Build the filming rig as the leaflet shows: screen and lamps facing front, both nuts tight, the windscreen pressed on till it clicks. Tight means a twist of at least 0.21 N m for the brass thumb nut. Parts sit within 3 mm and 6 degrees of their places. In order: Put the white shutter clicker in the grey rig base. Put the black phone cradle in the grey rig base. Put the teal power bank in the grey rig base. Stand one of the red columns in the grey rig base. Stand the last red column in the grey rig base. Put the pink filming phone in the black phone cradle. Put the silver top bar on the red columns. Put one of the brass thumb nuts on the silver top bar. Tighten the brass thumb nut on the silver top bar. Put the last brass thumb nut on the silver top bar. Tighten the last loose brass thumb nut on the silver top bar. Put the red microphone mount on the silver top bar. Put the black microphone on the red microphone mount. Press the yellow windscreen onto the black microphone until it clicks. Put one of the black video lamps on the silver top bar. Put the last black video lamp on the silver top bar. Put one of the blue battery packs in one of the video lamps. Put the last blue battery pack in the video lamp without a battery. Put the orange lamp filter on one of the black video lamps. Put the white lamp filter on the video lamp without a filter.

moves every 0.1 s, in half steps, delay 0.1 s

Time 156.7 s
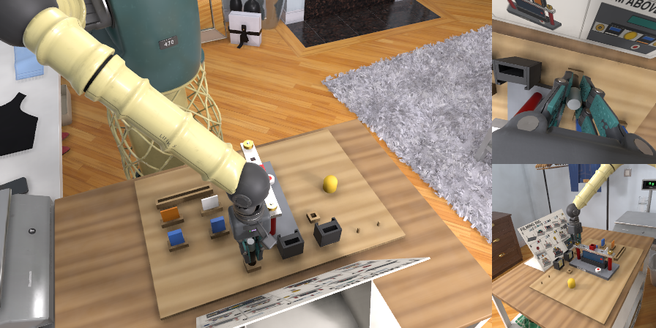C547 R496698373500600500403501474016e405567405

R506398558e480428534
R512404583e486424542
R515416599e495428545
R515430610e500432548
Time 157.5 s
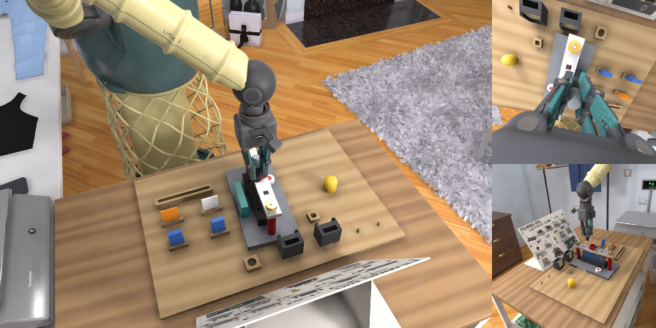C547 R501668413500600500403500474016e404539424

R507510547e516492515
R502510520e508500503
R500504506e501502499
Re499502499
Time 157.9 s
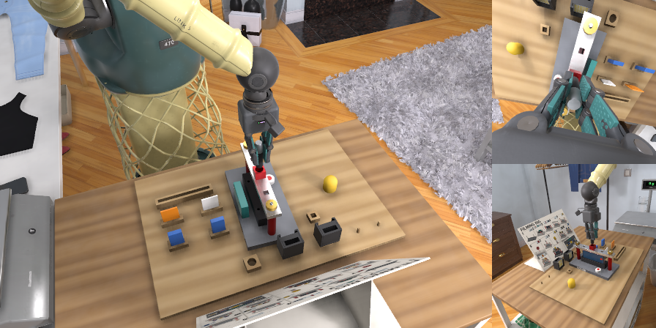C547 R502669419500600500403500474016e406538426

hold
R500500500
R500506500
R499510501501500499500
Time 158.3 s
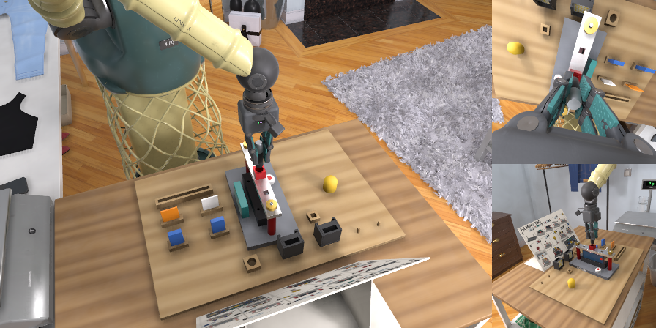C547 R502670419500600501403500474016e406538426

R500510500
R500510500
R500508500
R501508501
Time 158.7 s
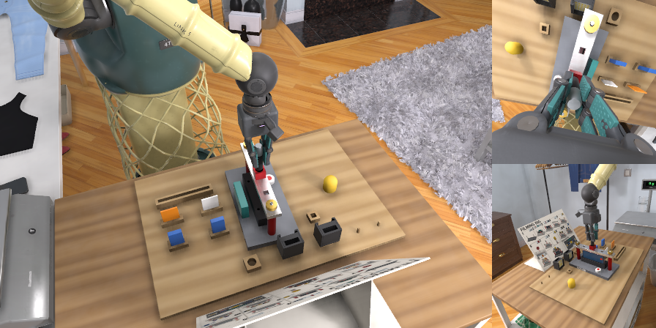C547 R501672419501600501403501474016e407539425

R501508501
R500508500
R500508500
R499510501
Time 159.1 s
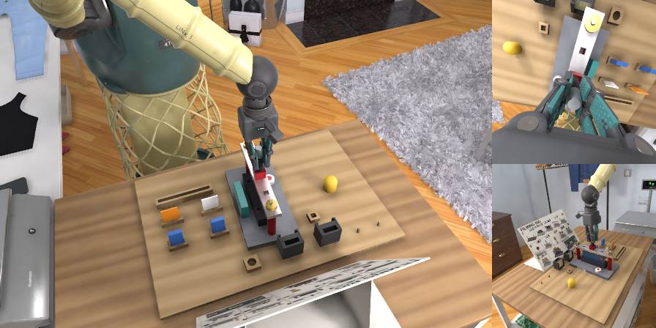C547 R501674419501600501403501474016e408540425

R500510503
R501510501
R500510500e502510490
R500508500e500510492
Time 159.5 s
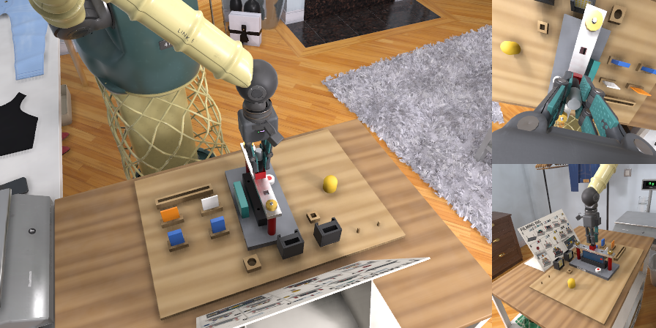C547 R501676419501600501403501474016e409541425

R500504500e502504496
Re500500500
hold
hold
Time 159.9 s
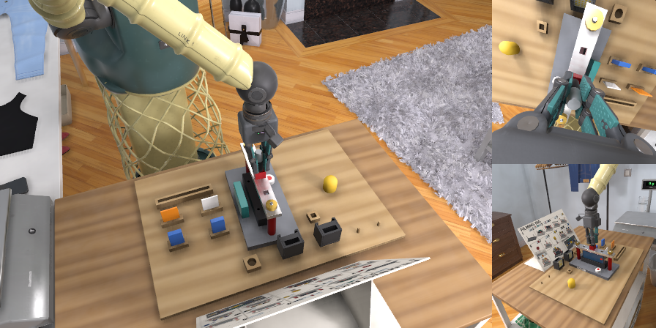C547 R501677419501600501403501474016e409542424

R500500500500500500514
hold
hold
hold
